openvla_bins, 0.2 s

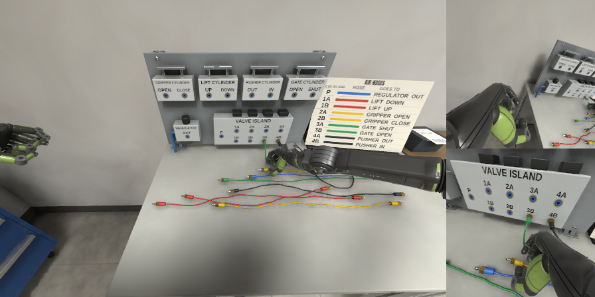R 179 79 637, -51 63 58, 4 -66 75, 15, tips 17 26 106, 17 68 108, 7 44 75, -10 40 66, -21 39 59. L -437 4 387, 77 37 52, 19 64 -74, 15, tips 17 -25 107, 17 -68 108, 6 -44 74, -10 -40 66, -21 -39 60. Base. Camera 1341, 0 -76 -65

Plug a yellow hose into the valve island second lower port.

127 129 131 128 128 128 41 128 128 128 128 128 128 128 128 128 128 128 128 128 128 128 128 128 128 128 128 128 41 128 128 128 128 128 128 128 128 128 128 128 128 128 128 128 128 128 128
